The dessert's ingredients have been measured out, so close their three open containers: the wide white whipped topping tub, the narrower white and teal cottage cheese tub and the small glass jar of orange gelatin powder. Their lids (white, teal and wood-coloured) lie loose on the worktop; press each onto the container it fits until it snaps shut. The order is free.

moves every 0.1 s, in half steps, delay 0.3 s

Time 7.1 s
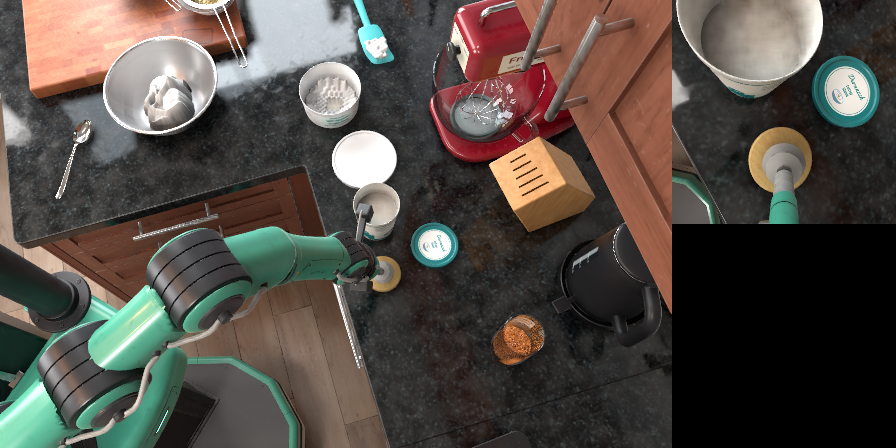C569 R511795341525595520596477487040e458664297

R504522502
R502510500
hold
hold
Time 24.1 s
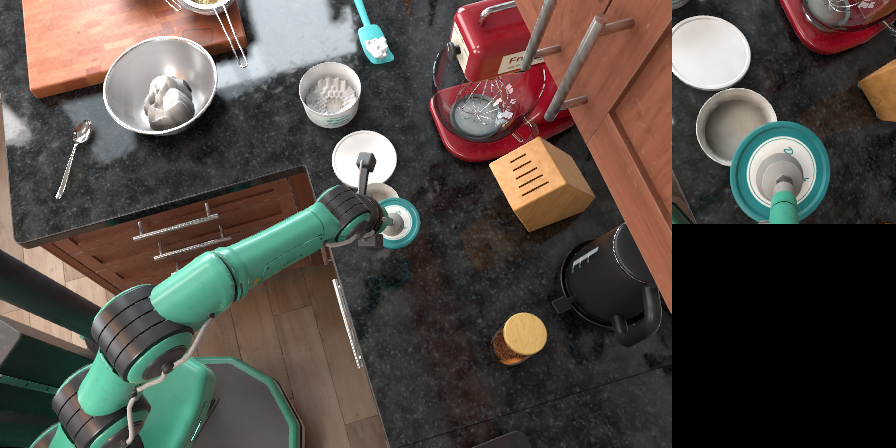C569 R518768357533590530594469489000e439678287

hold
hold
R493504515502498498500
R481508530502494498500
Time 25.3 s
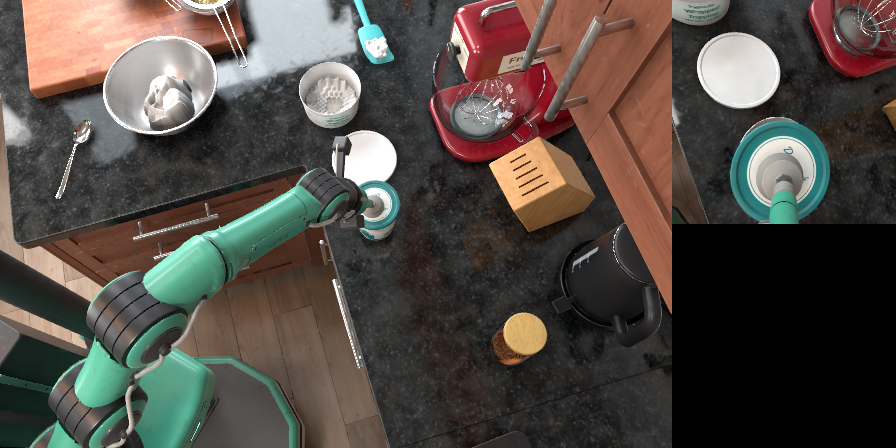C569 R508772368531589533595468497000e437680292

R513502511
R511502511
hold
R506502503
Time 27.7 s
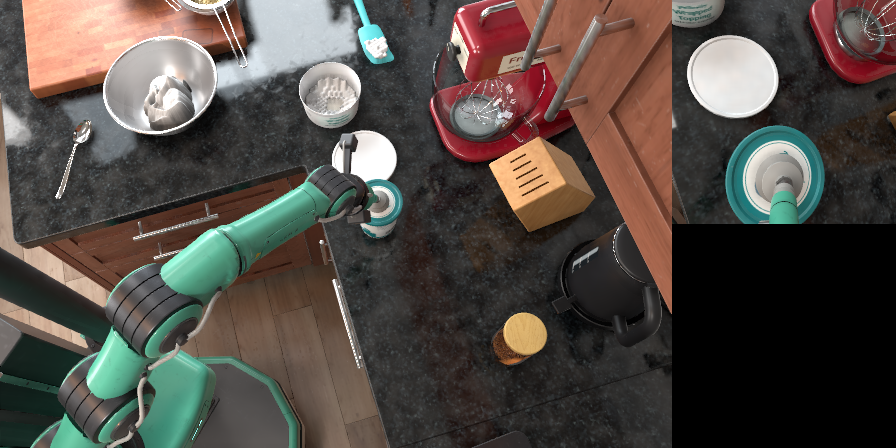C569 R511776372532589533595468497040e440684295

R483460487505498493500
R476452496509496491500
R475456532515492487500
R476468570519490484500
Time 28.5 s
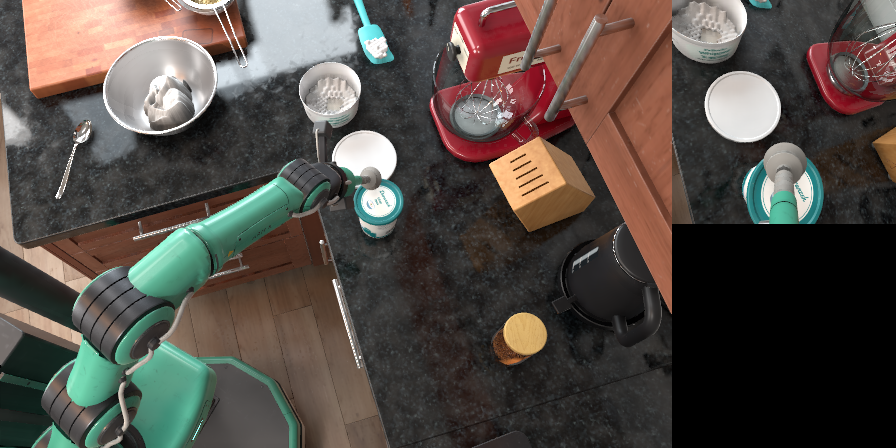C569 R505765381538581545591459498040e433677292

R480490548513492491500
hold
hold
R500498496
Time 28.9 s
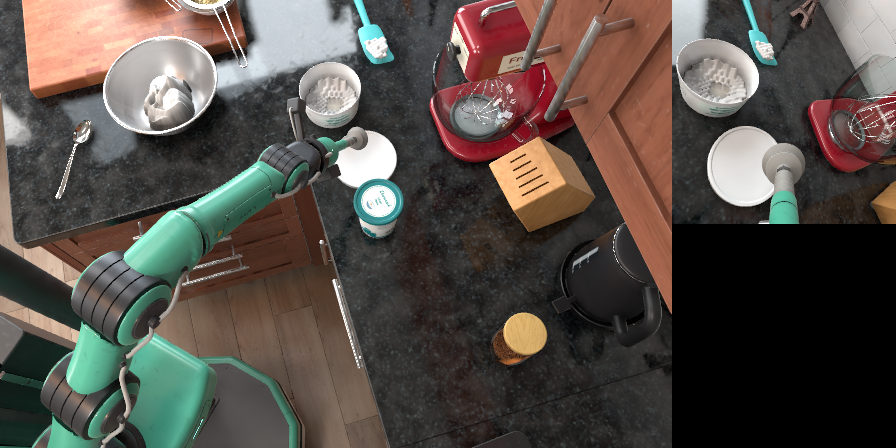C569 R499762399541569560586449500040e430680297

hold
hold
R498498496
R497498494
hold
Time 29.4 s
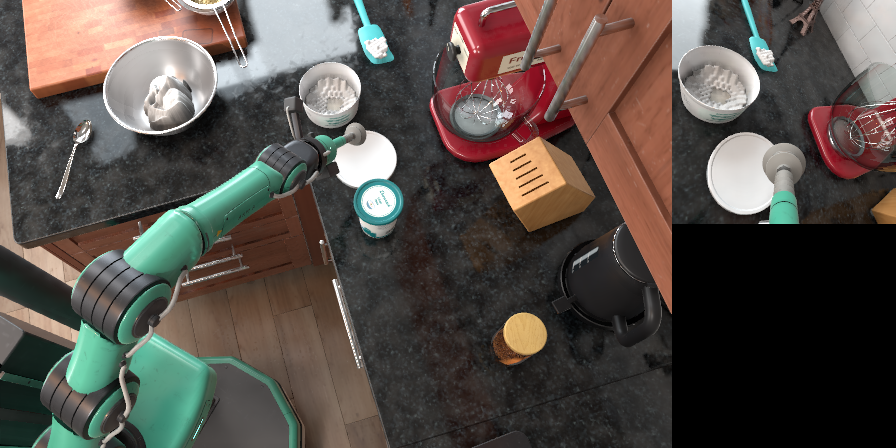C569 R499762400541568561585448500040e430680297

hold
hold
R500520498494500505500
R500546498487500509500
R500568498481500514500
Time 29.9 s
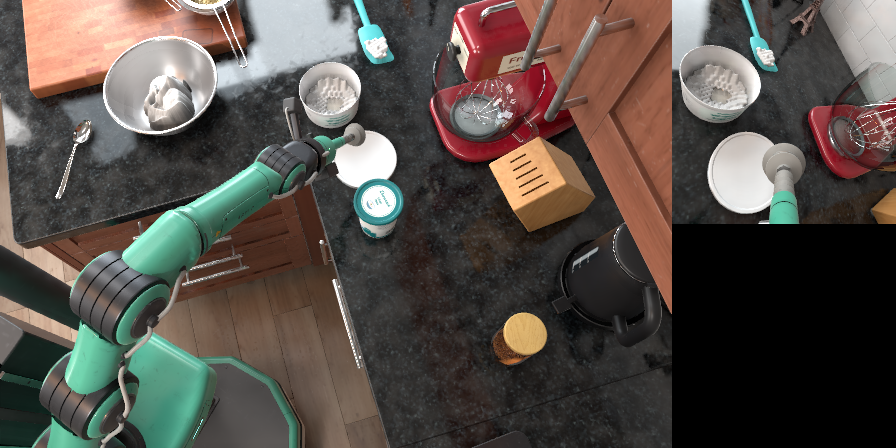C569 R498762399541568561585448500040e430680297

R500578500479500516500
R500582500477500516500
R500584498477500516500
R500582498479500514500
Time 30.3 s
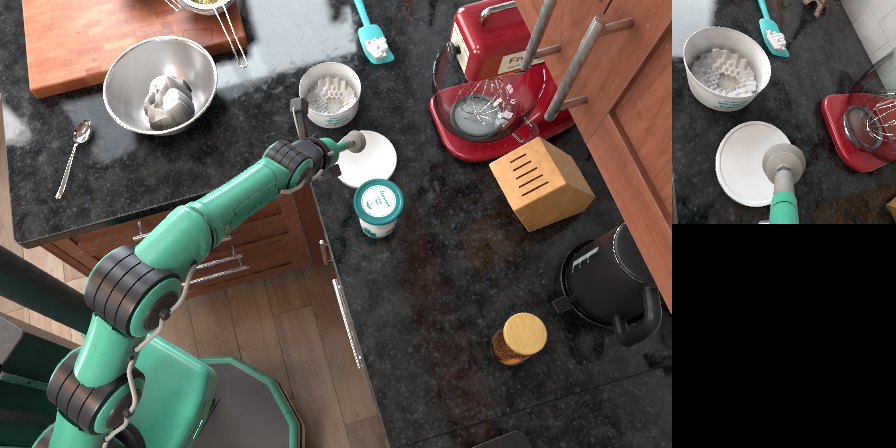C569 R498771400537576554589454505040e433685301

R502578502481500514500
R505556508489500509500
R509538509
R509526509
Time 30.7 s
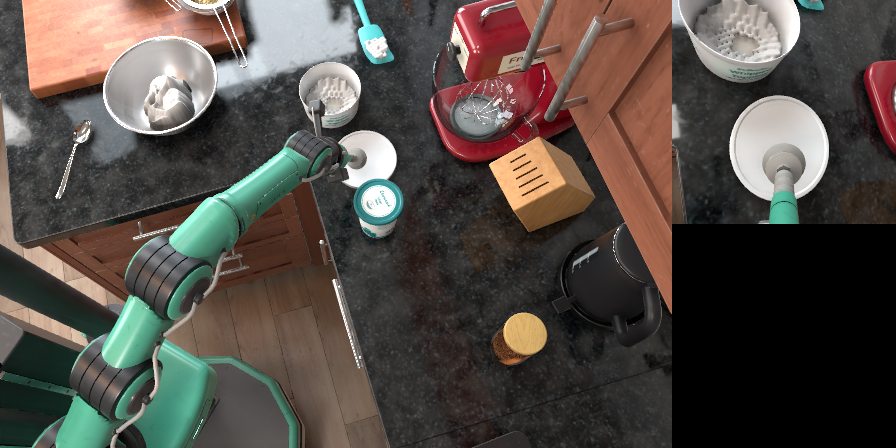C569 R499790400527588540593466512040e438700310

R509526509
R507528509
R507528507
R504518504500500500500
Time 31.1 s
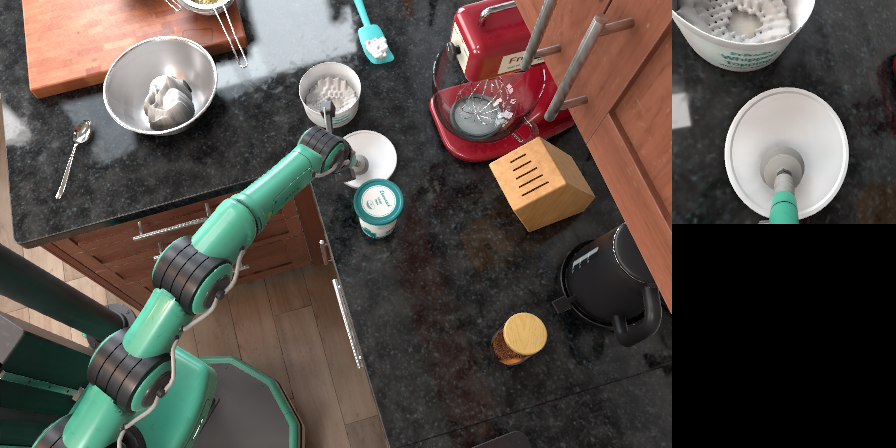C569 R500799403524591535595470513040e441713314

R502512498
hold
hold
R500510496500500500460
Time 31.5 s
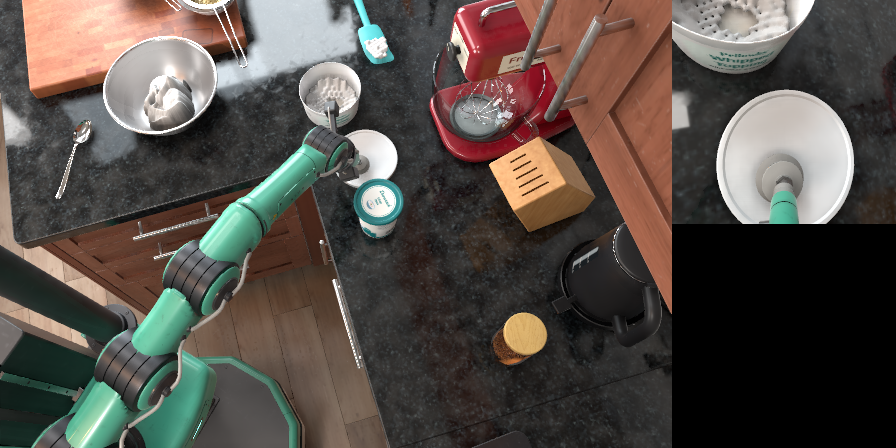C569 R502803405523591535595470513040e442722316

hold
hold
hold
hold
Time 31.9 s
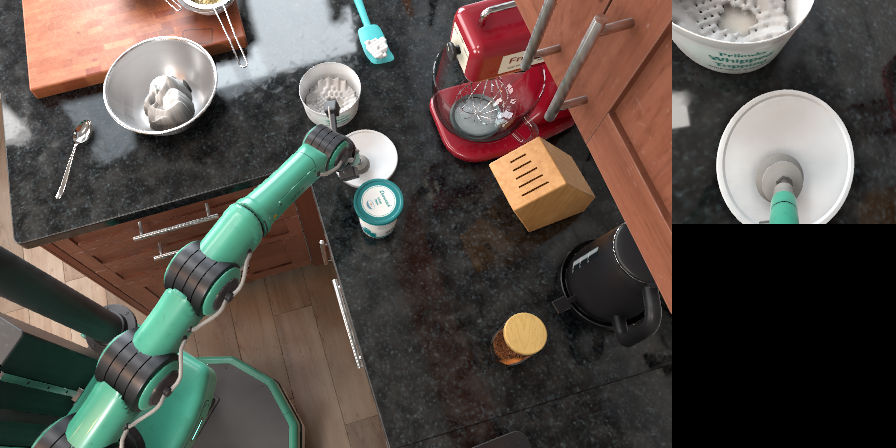C569 R502803405523591534595471513040e442722316

R502510500
R502496502506500495500
R502470502509500493500
R500438504513500491500
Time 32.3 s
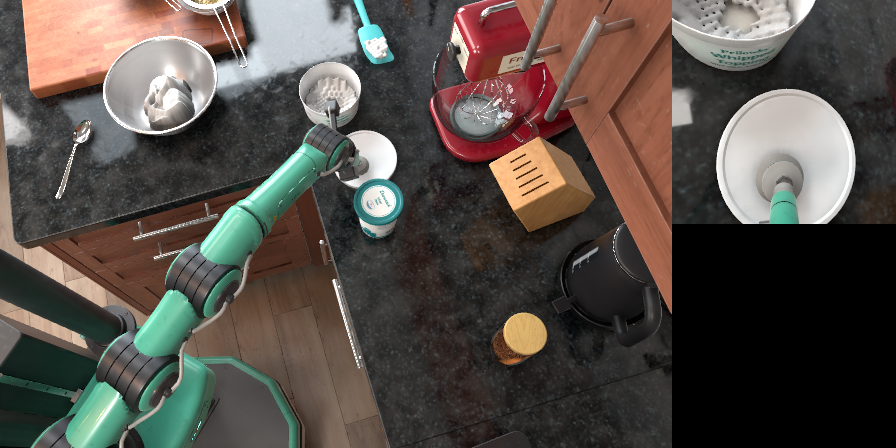C569 R501803404522592533595472514000e443725316

R496414502513500491500
R489408509515498491500
R484412524519494488500
R480426542523492486500
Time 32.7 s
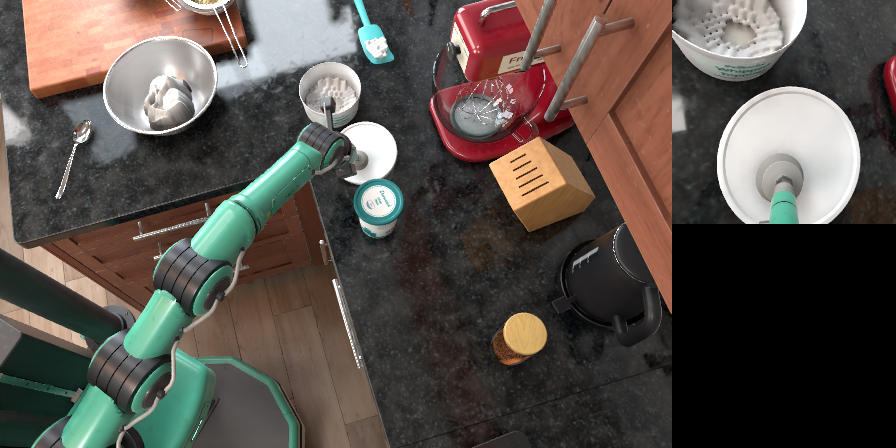C569 R501794404526589538594468512000e441715315

R474438563527492484500
R467458575527490484500
R461476578525488486500
R470492563519490488500
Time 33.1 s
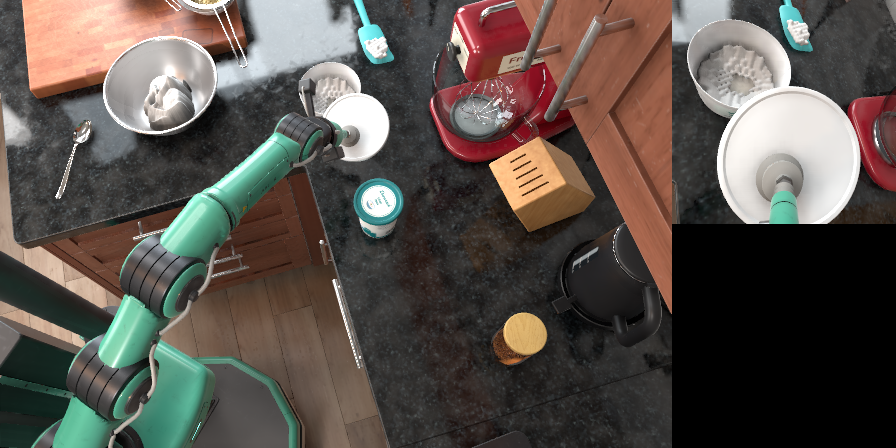C569 R496776411531580551590458511000e436700311

R489500531512496495500
hold
R504500500
hold
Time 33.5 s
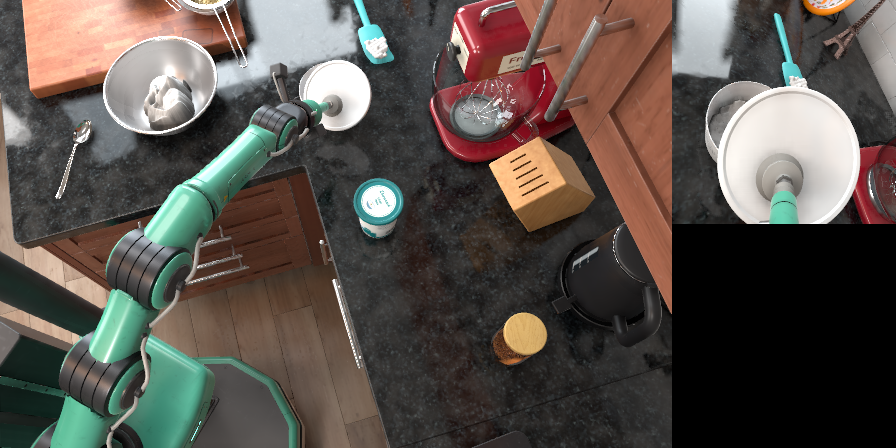C569 R488771425534569564585449510000e431700313

R497506512502498498500
R487512529502496498500
R478520544504494498500
R472530551504492498500
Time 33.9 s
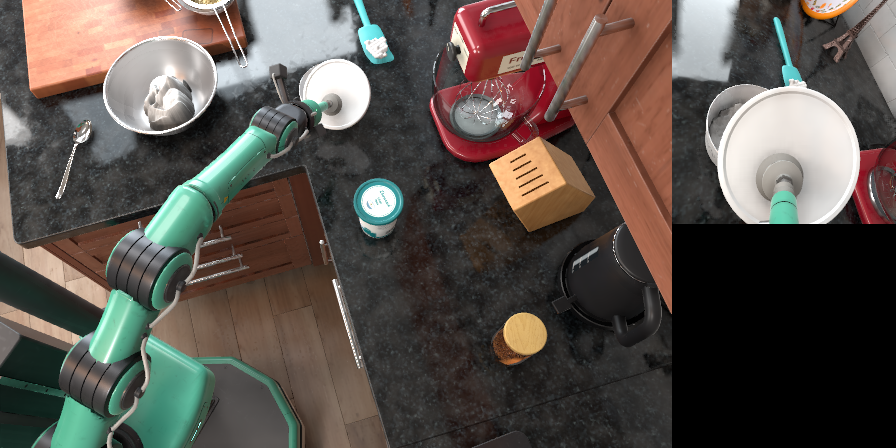C569 R488771425534568565585449510000e431700313

R478532544
R492530527
R503522516504498500500
R509512515
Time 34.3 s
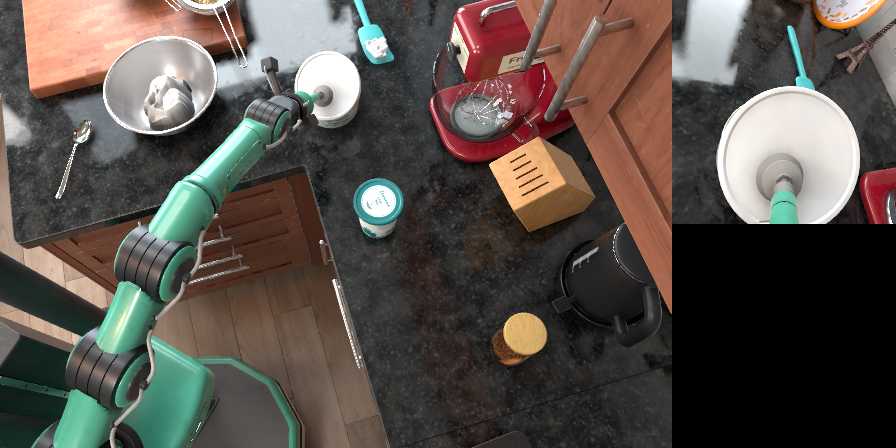C569 R482776434531568566584448514000e430708318

R512504517
R509504515
R509502513
hold
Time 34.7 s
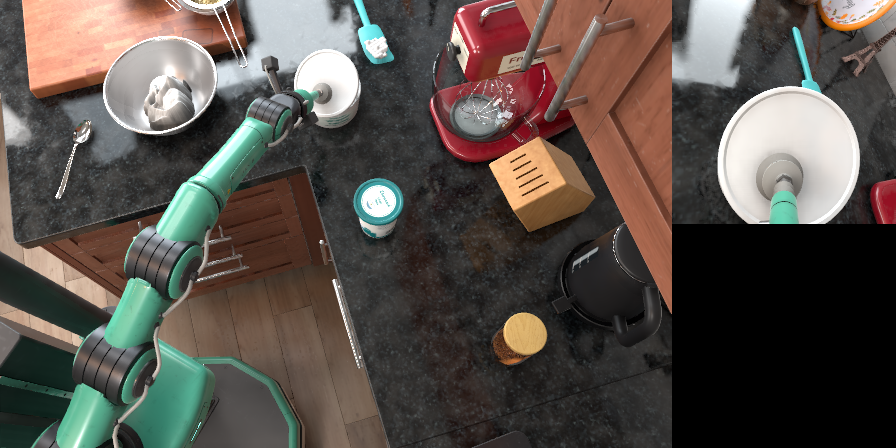C569 R482780438530568567584448514000e430715321

hold
hold
hold
hold
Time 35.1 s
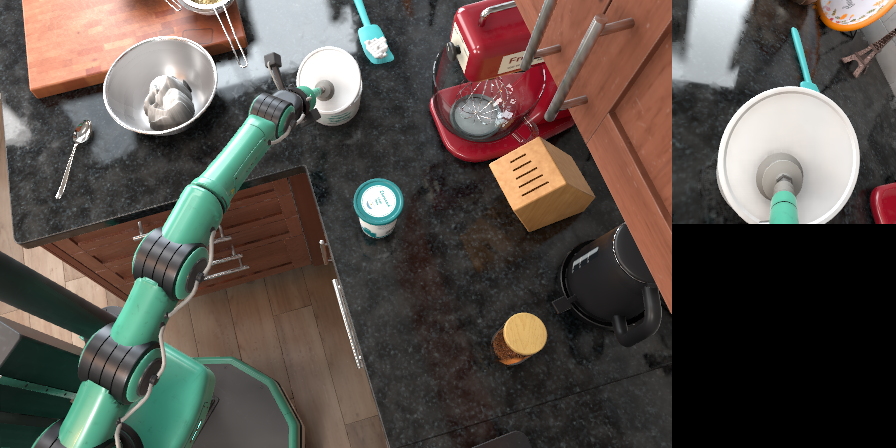C569 R483780439530568567584448514000e431721322

hold
hold
hold
hold
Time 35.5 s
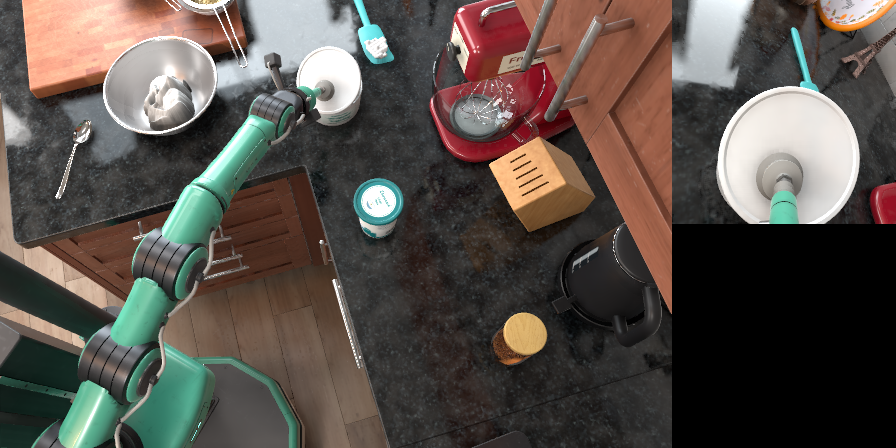C569 R483780439530568567584448514000e431720322

hold
hold
hold
hold
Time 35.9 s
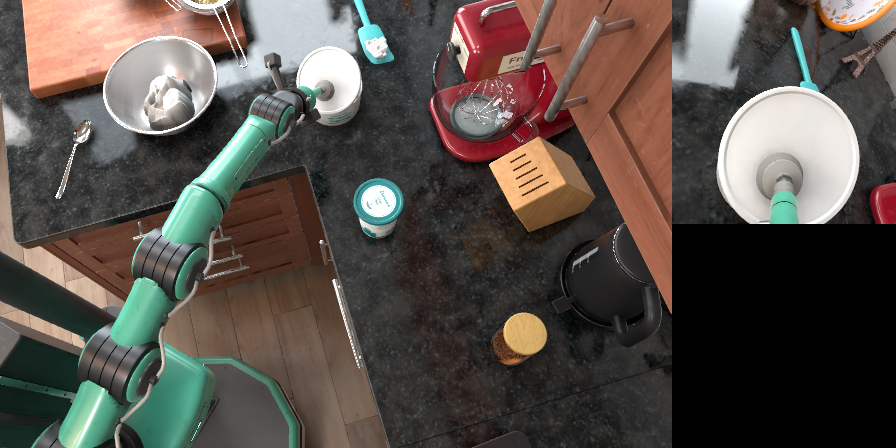C569 R483780439530568567584448514000e431720322

hold
hold
R502502504498500500530
hold
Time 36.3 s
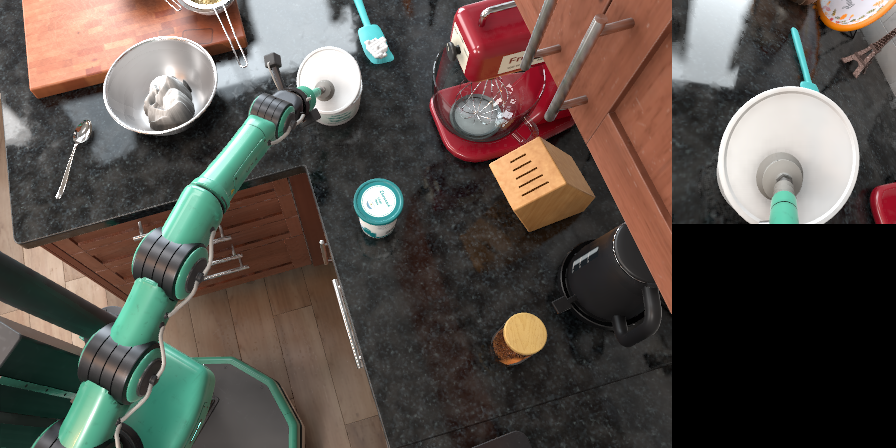C569 R483780439530568567584448514000e431720322

hold
hold
R502500498
R502502496506500497500
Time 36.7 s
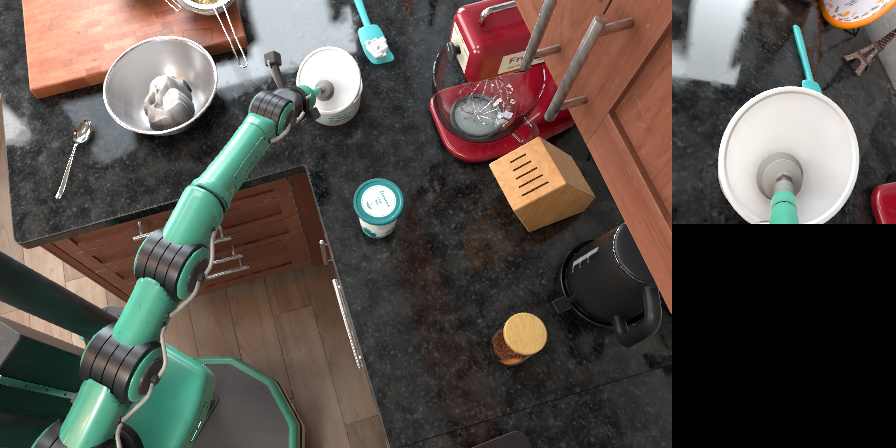C569 R483780439530569566584449515040e431722322

R502508500508500497500
R504514504508500497500
R507518505506500497500
R504520504506500497500
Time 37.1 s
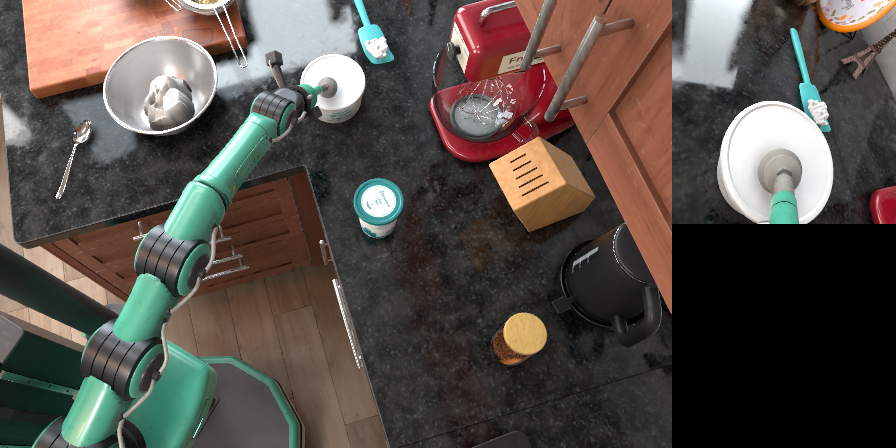C569 R484781441531567568584447514040e431720322

R504524502506500497500
R502528496
R499536490
R497546488
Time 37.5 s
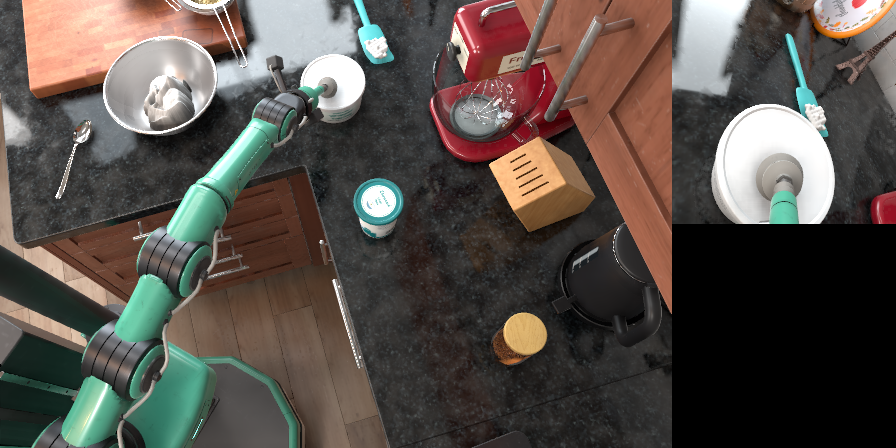C569 R485782443532563571583445511040e431723322

R497552488
R497554486
hold
hold
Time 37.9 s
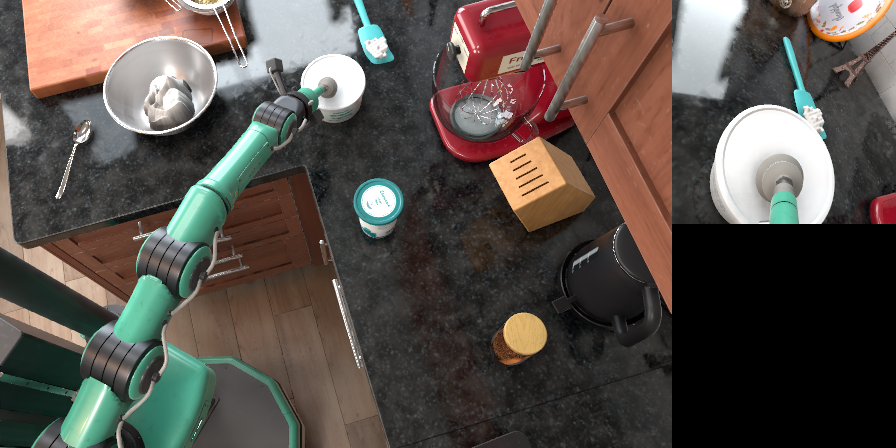C569 R485782443533561572582444510040e431723322

hold
hold
hold
hold
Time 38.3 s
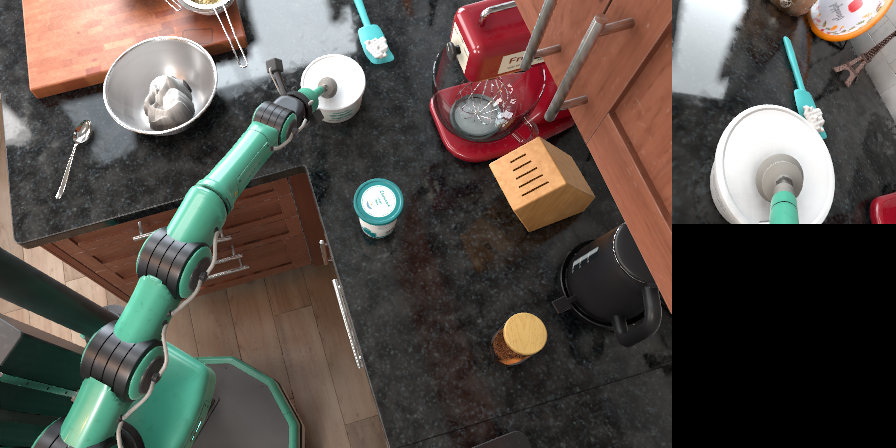C569 R485783443533561572582444510040e431723322

hold
hold
hold
R497544490
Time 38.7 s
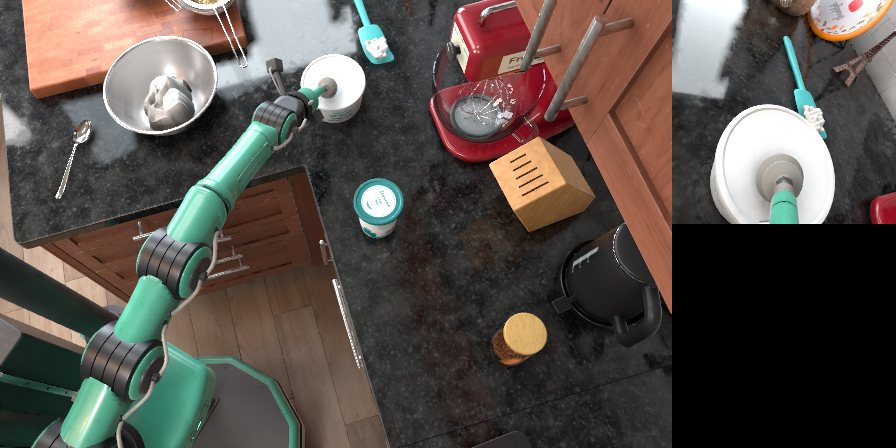C569 R485783443533561572582444510040e431723322

R499532492
R499516492
R497500490
R492484477504500498500
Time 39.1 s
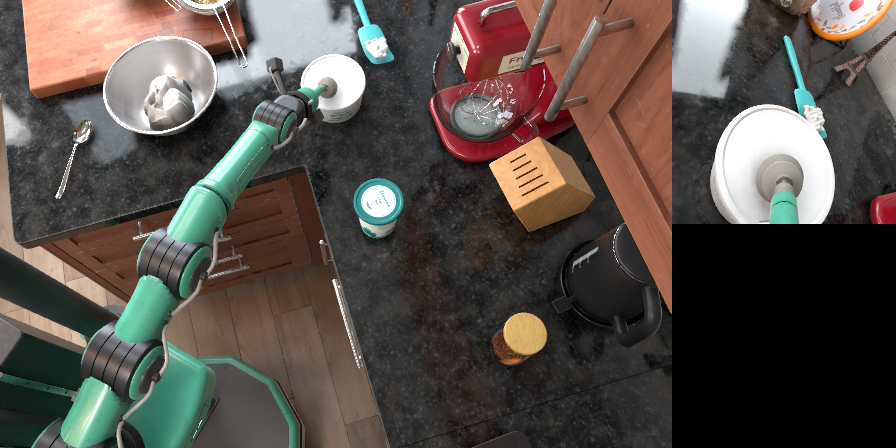C569 R485783443533562572582444510040e431724322

R484470461506500497500
R477458448504500498500
R474450440
R472438436500500500500
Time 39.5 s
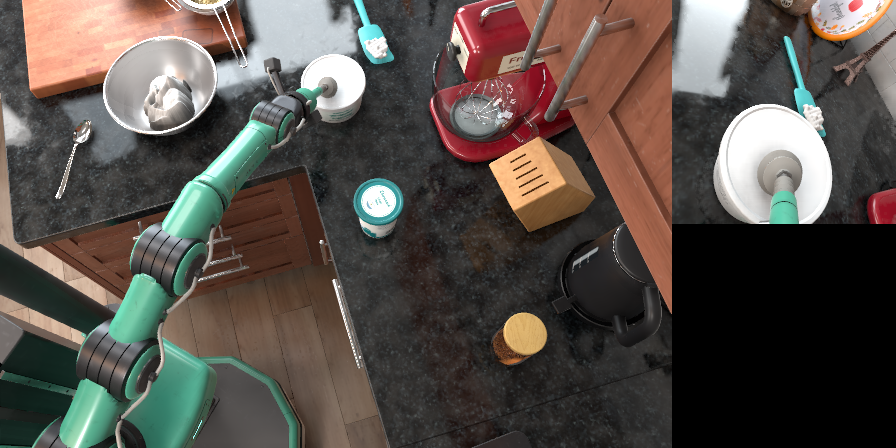C569 R484780440533561572582444510040e430717321

R470438434496500502500
R470438434492500505500
R470436434492500505500
R470438434492500503500
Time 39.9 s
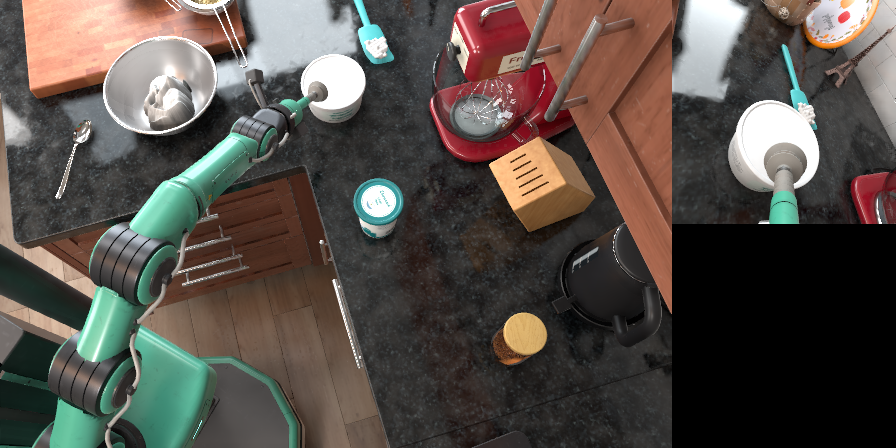C569 R478769428533560573582443509040e426695312

R472442438494500503500
R482464461496500502500
R495488486
R502500498
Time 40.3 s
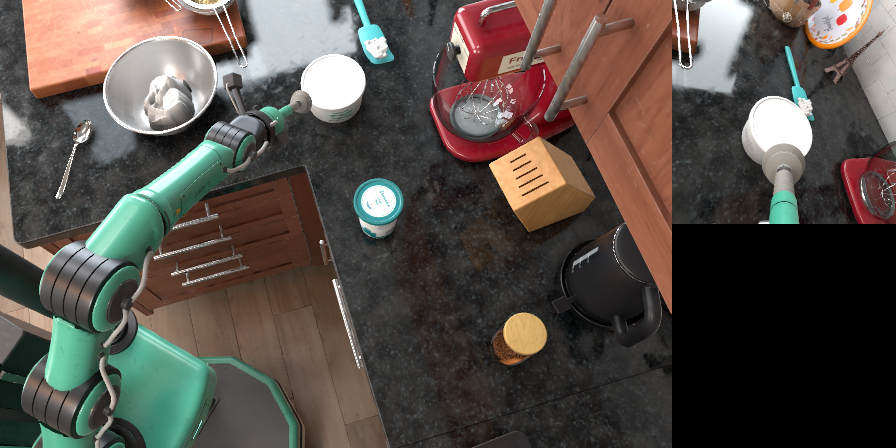C569 R472755414532564570583445512040e421679300

hold
hold
hold
hold
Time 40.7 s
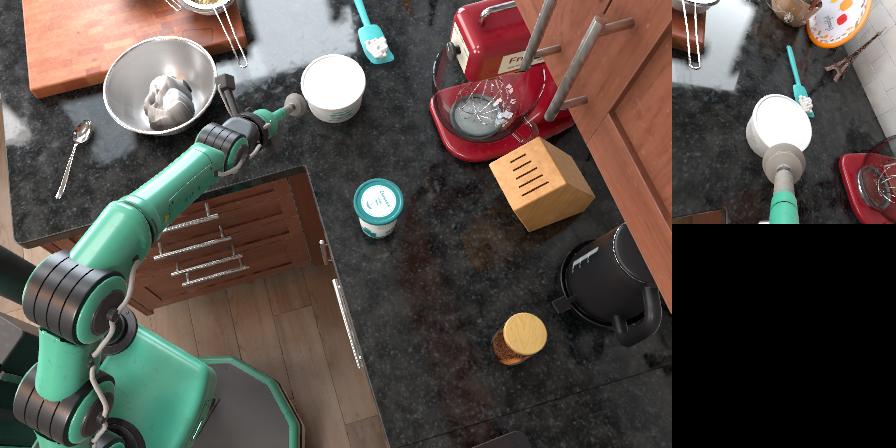C569 R471752411532565569583446513040e419675296

R505520510506500497500
R512542521513500493500
R517562531521500490500
R522570538527500488500
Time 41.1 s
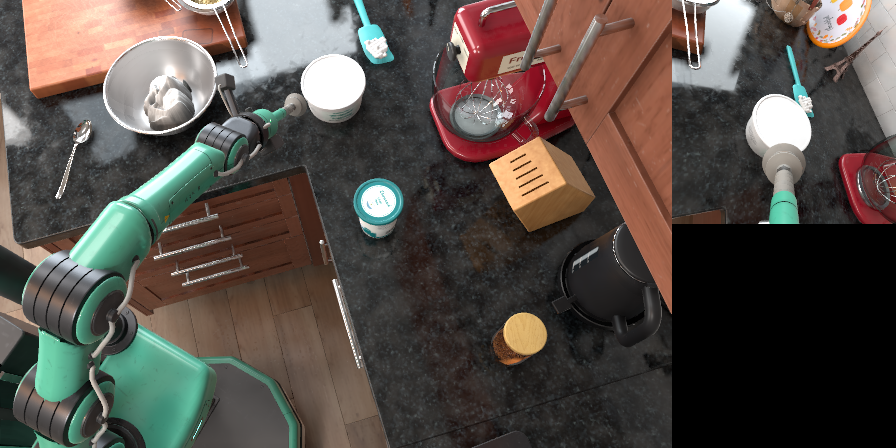C569 R471752411532565569583446512040e419675296

R522574538527500488500
R519572534525500490500
R514562527519500490500
R510552519511500493500
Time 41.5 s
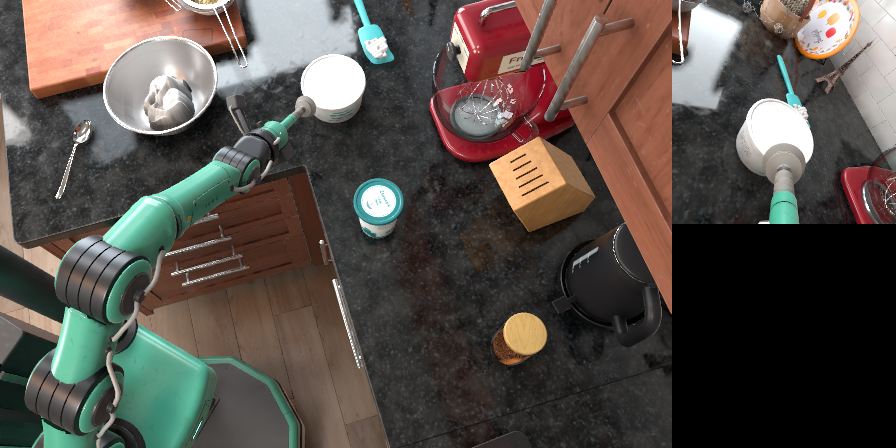C569 R474767419536551578579439503040e422683304

R507536515508500497500
R507524513
R509512511
R507506511
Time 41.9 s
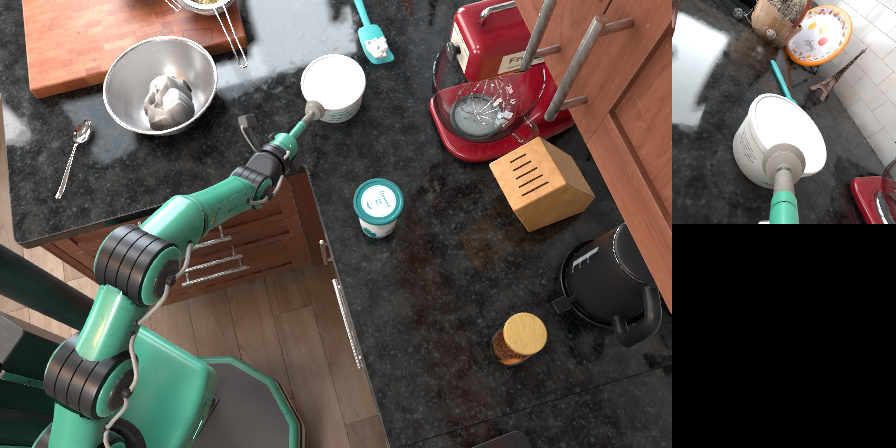C569 R477781425538539584576435496040e427698313

R507504511
R507502509
R505500506
hold
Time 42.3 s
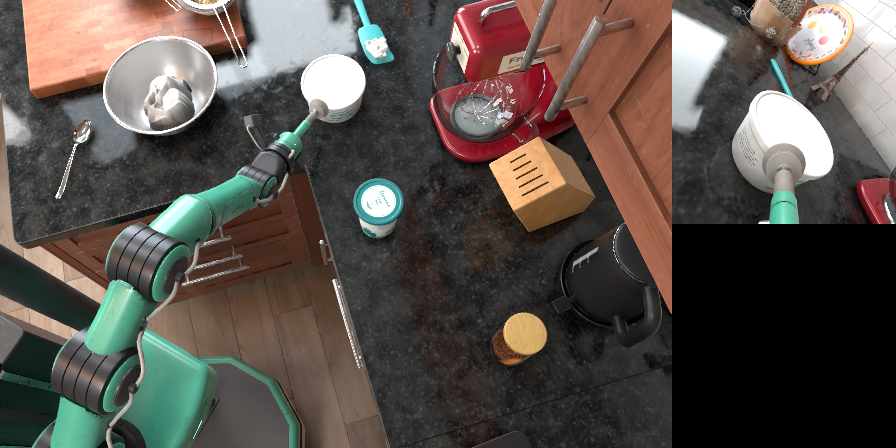C569 R479784429538538584576435495040e428703315

R500498498
hold
R500496496
R497480492502500498500
R497462492
R507456513502500500500
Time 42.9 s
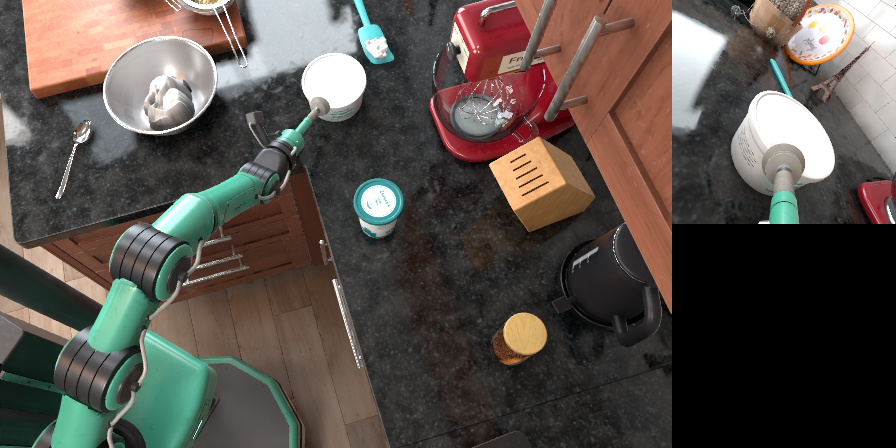C569 R480784430538538584576435495040e428705316

R522462542502500500500
R534480567
R539496577
R529514556
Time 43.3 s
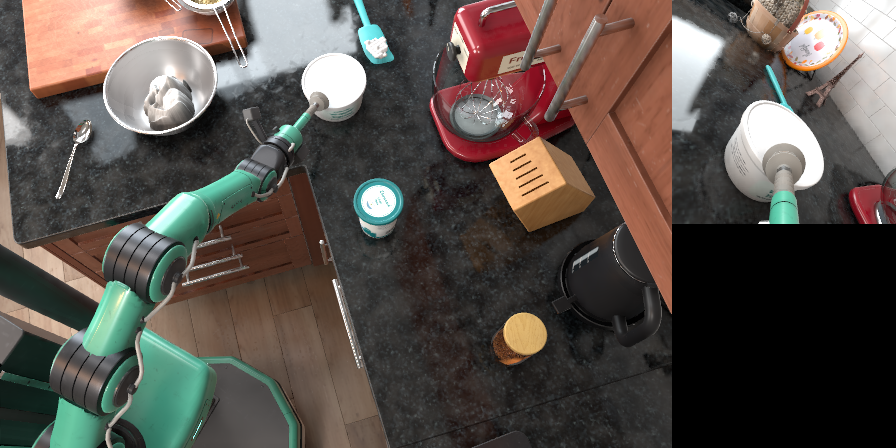C569 R480777431539537585575434494040e428702315

R514526527502500500500
R505528508
R500532496
R497540492
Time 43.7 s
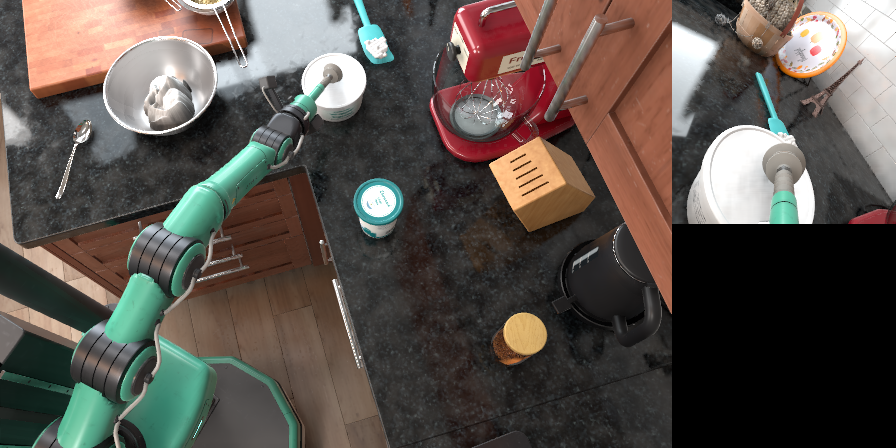C569 R487777446539537584575434495040e430717321

R497544490
R497548488
R495558484
R494568482
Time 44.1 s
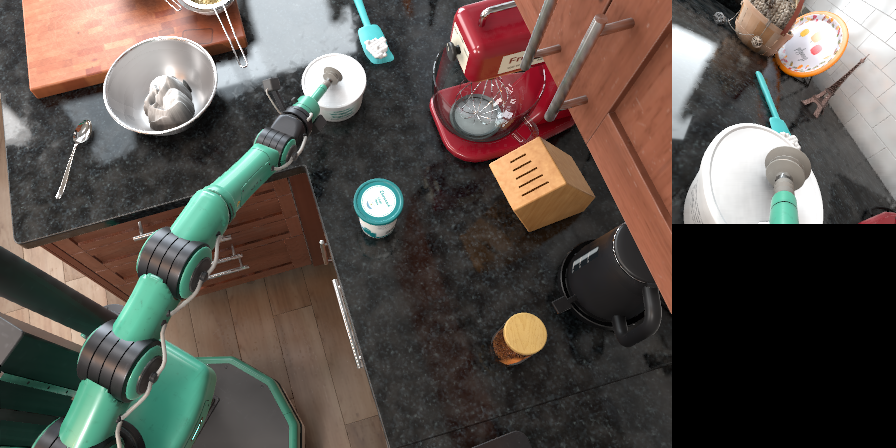C569 R487780448539535585575434493040e431723322

R494576480
R494576480
hold
hold
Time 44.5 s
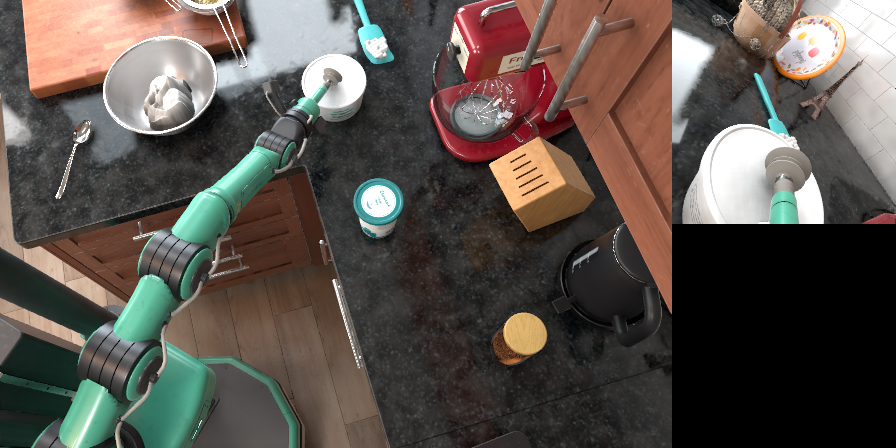C569 R487780448539532586574433491040e431725322

R502500498500500500500
hold
hold
hold
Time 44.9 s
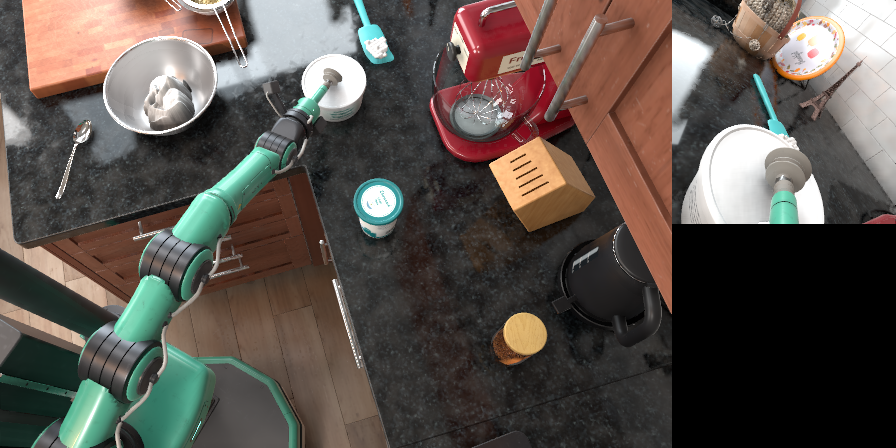C569 R488780448539532586574433491040e431726322

hold
hold
hold
hold
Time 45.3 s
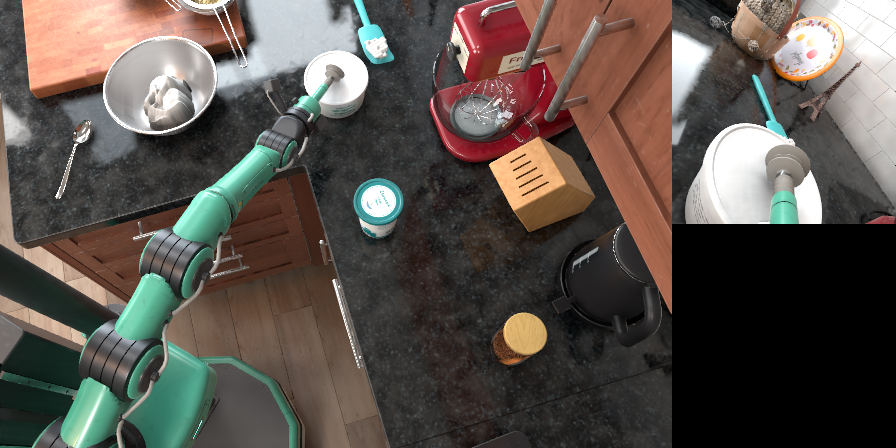C569 R488780448539532586574433491040e431725322

hold
hold
hold
hold
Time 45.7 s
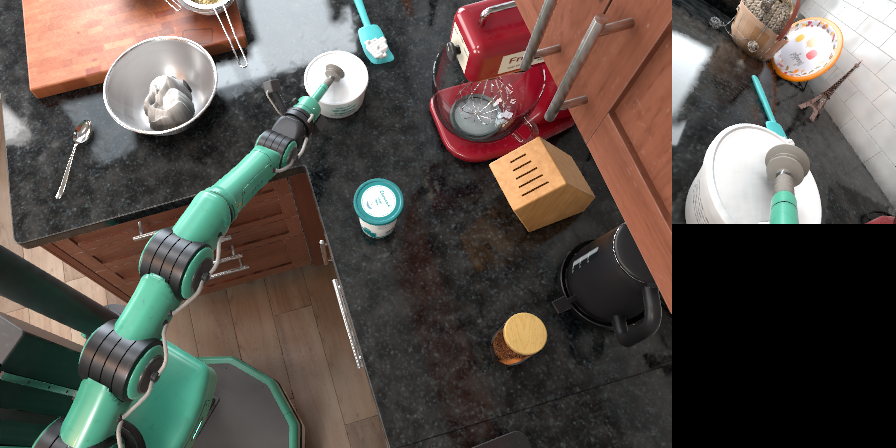C569 R488779448539531586574433491040e431725322

hold
R497492494498500502500
R497476488494500503500
R493458466492500503500
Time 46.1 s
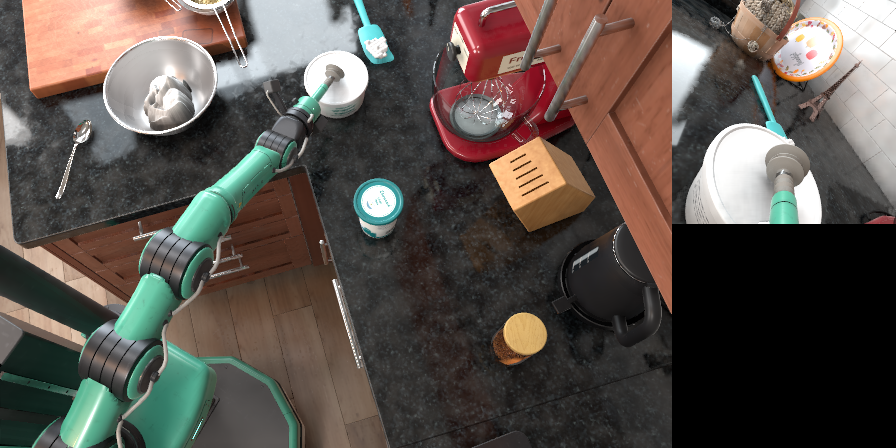C569 R488779448539531586573433491040e431725322

R489450441490502505500
R482458415488504505500
R477476398488504505500
R478484388489504507500
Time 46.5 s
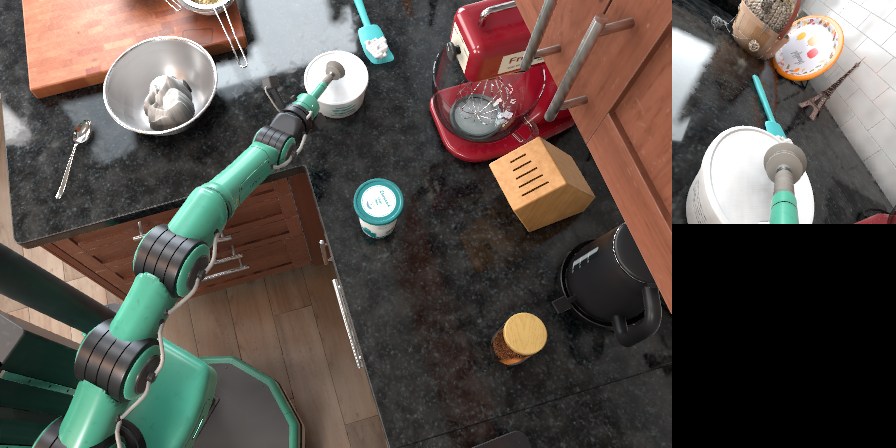C569 R487775446539535585575434493040e431716320

R480486387489504507500
R480486389489506507500
R478486390487506507500
R478486392487506507500
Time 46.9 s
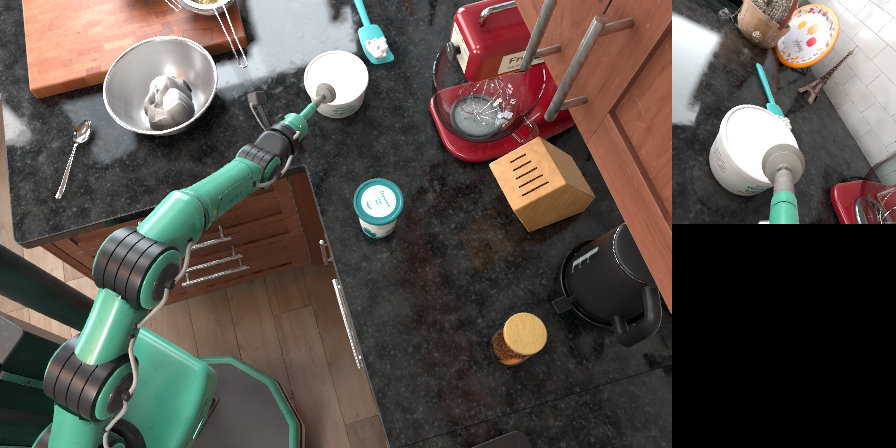C569 R483768425540543581577436496040e427693310

R480486389489506507500
R478486390488506505500
R474488390489506507500
R472488392489506507500
